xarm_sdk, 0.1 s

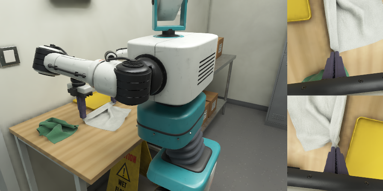R 513 -215 45, 0 0 -100, 100 -5 0, 2. L 524 15 45, 0 0 -100, -100 5 0, 2. Base. Camera -230 632 536, 49 -78 -38, -85 -53 -1
right.set_servo_cartesian([513.4, -214.6, 44.8, -180.0, 0.1, 87.2])
right.set_gripper_position(16)
left.set_servo_cartesian([523.9, 14.5, 44.8, 180.0, 0.3, -93.0])
left.set_gripper_position(13)
base.move(0.0, 0.0, 0.0)

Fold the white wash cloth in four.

right.set_servo_cartesian([513.1, -214.5, 45.1, -180.0, 0.1, 87.3])
right.set_gripper_position(189)
left.set_servo_cartesian([524.0, 14.9, 45.3, 180.0, 0.3, -93.0])
left.set_gripper_position(185)
base.move(0.0, -0.1, 0.0)
